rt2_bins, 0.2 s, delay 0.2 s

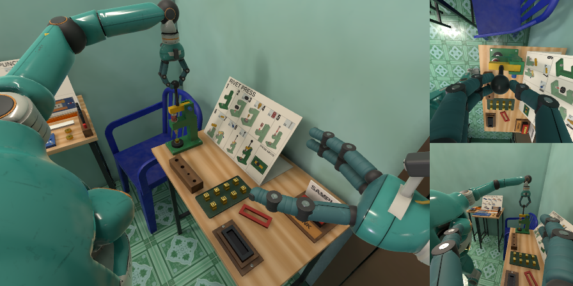R 400 -148 453, -22 97 -7, 97 23 3, 126, tips 0 -75 146, 12 74 147, -12 74 147. L 488 482 314, -1 -1 -100, 100 -1 -1, 23, tips 0 20 145, 12 -20 146, -12 -20 146. Base. Camera 191 -274 670, 41 65 -63, 85 -53 0

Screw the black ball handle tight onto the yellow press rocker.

0 128 128 128 128 128 128 0 128 128 128 128 128 128 128 128 128 128 128 128 128 128 128 193 128 131 128 128 126 128 128 126 128 128 128 128
